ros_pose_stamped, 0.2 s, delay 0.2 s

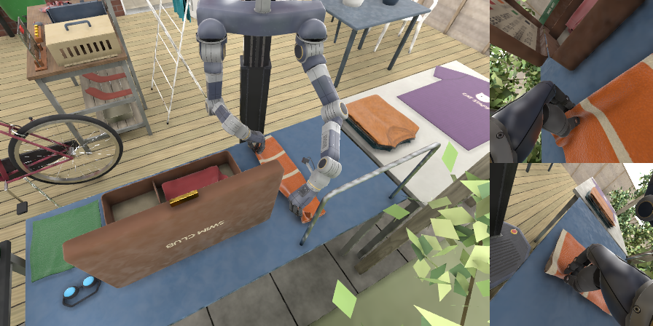R 322 -18 829, 11 9 -99, -41 91 4, 0, tips 15 39 125, 22 53 126, 4 52 126, -13 46 122, -28 49 109. L 657 123 828, 14 3 -99, -41 91 -3, 1, tips 15 -29 123, 21 -45 124, 4 -45 124, -13 -47 122, -28 -49 109. Base. Camera 1167 -134 1806, -61 5 -79, 5 100 2
right_pose: {position: {x: 0.3225, y: -0.0182, z: 0.8286}, orientation: {x: -0.208, y: 0.975, z: 0.032, w: 0.064}}
right_gripper: {position: 0.0000}
right_thumb: {thumb_x: 0.0155, thumb_y: 0.0387, thumb_z: 0.1247}
right_index: {index_x: 0.0216, index_y: 0.0528, index_z: 0.1264}
right_middle: {middle_x: 0.0039, middle_y: 0.0521, middle_z: 0.1263}
right_ring: {ring_x: -0.0127, ring_y: 0.0465, ring_z: 0.1220}
right_little: {little_x: -0.0276, little_y: 0.0488, little_z: 0.1091}
left_pose: {position: {x: 0.6569, y: 0.1228, z: 0.8275}, orientation: {x: -0.211, y: 0.975, z: 0.000, w: 0.071}}
left_gripper: {position: 0.0011}
left_thumb: {thumb_x: 0.0146, thumb_y: -0.0288, thumb_z: 0.1233}
left_index: {index_x: 0.0206, index_y: -0.0450, index_z: 0.1237}
left_middle: {middle_x: 0.0038, middle_y: -0.0447, middle_z: 0.1241}
left_ring: {ring_x: -0.0126, ring_y: -0.0472, ring_z: 0.1218}
left_little: {little_x: -0.0276, little_y: -0.0487, little_z: 0.1095}
base: {forward: 0.0000, left: 0.0000, turn_left: 0.000}

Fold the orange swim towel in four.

right_pose: {position: {x: 0.3232, y: -0.0191, z: 0.8282}, orientation: {x: -0.208, y: 0.975, z: 0.031, w: 0.064}}
right_thumb: {thumb_x: 0.0154, thumb_y: 0.0307, thumb_z: 0.1227}
right_index: {index_x: 0.0206, index_y: 0.0658, index_z: 0.1254}
right_middle: {middle_x: 0.0037, middle_y: 0.0631, middle_z: 0.1243}
right_ring: {ring_x: -0.0137, ring_y: 0.0698, ring_z: 0.1230}
right_little: {little_x: -0.0298, little_y: 0.0690, little_z: 0.1101}
left_pose: {position: {x: 0.6584, y: 0.1210, z: 0.8275}, orientation: {x: -0.211, y: 0.975, z: 0.000, w: 0.070}}
left_gripper: {position: 0.0069}
left_thumb: {thumb_x: 0.0155, thumb_y: -0.0280, thumb_z: 0.1233}
left_index: {index_x: 0.0207, index_y: -0.0653, index_z: 0.1258}
left_middle: {middle_x: 0.0034, middle_y: -0.0702, middle_z: 0.1273}
left_ring: {ring_x: -0.0136, ring_y: -0.0685, ring_z: 0.1228}
left_little: {little_x: -0.0298, little_y: -0.0690, little_z: 0.1104}
base: {forward: -0.0002, left: -0.0001, turn_left: 0.000}
